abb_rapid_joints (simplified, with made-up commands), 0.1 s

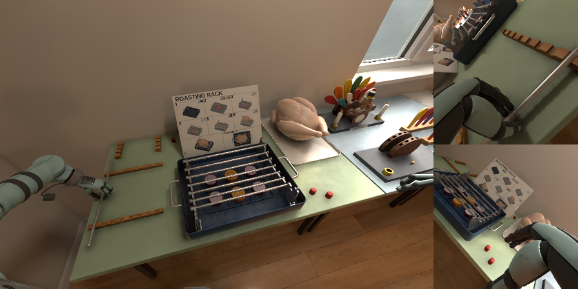R joints 16 67 10 105 124 -93 9, 440 -366 253, -5 19 -98, 77 64 9, 80, tips 12 -7 104, 17 85 105, 3 85 106. L joints 11 73 -21 56 141 -82 -75, 353 587 20, -5 8 -100, -49 87 10, 18, tips 13 -24 105, 18 -54 105, 4 -54 105. Torso joints 257. Base. Head 16 37. Camera 133 24 630, 70 22 -68, 27 -96 -3
T_ROB_R: MoveAbsJ [16.3,67.2,10.2,104.7,124.0,-93.3,9.2], v10, fine, tool0;
T_ROB_R: g_MoveTo 79.6;
T_ROB_R: Set_thumb [12.5,-6.9,104.3];
T_ROB_R: Set_index [17.4,85.5,105.4];
T_ROB_R: Set_middle [3.1,85.2,105.7];
T_ROB_L: MoveAbsJ [11.4,72.9,-20.6,56.0,141.3,-82.0,-75.4], v10, fine, tool0;
T_ROB_L: g_MoveTo 17.6;
T_ROB_L: Set_thumb [12.7,-24.0,104.9];
T_ROB_L: Set_index [18.2,-54.2,104.7];
T_ROB_L: Set_middle [3.9,-54.2,105.3];
Set_torso [257.5];
Set_base [0.0,0.0,0.0];
Set_head [15.8,36.8];

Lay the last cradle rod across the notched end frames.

T_ROB_R: g_MoveTo 79.8;
T_ROB_R: Set_thumb [12.5,-7.1,104.8];
T_ROB_R: Set_middle [3.2,85.4,105.7];
T_ROB_L: MoveAbsJ [11.4,72.9,-20.6,56.1,141.3,-81.9,-75.4], v10, fine, tool0;
T_ROB_L: g_MoveTo 7.0;
T_ROB_L: Set_thumb [13.2,-31.5,103.9];
T_ROB_L: Set_index [18.2,-49.2,103.7];
T_ROB_L: Set_middle [3.4,-48.7,103.8];
Set_base [-0.2,-0.1,0.0];
